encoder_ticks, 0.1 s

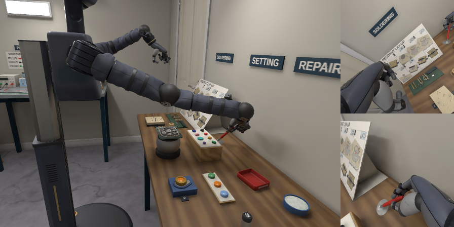R joints 64 9 57 29 5 -81 -43, 704 -305 94, -11 57 -81, 97 24 3, 4, tips 15 35 124, 23 53 125, 6 54 125, -10 43 56, -22 42 51. L joints 100 55 -75 112 79 -81 42, 529 200 373, 0 0 -100, -96 26 0, 19, tips 17 -23 106, 17 -70 107, 6 -43 74, -10 -40 66, -21 -39 60. Torso joints 784. Base. Camera 41 -1014 464, 40 86 -31, 91 -41 3
2771,2153,2699,2383,2110,1126,1558,4,15,35,124,23,53,125,6,54,125,-10,43,56,-22,42,51,3184,2678,1192,3326,2948,1122,2531,19,17,-23,106,17,-70,107,6,-43,74,-10,-40,66,-21,-39,60,784,0,0,2048

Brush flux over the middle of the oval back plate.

2789,2173,2695,2322,2109,1162,1559,0,13,46,121,23,51,124,6,46,121,-10,44,55,-21,41,52,3183,2678,1192,3326,2948,1122,2531,18,17,-23,107,16,-70,107,6,-43,74,-10,-41,66,-21,-39,59,784,0,0,2048
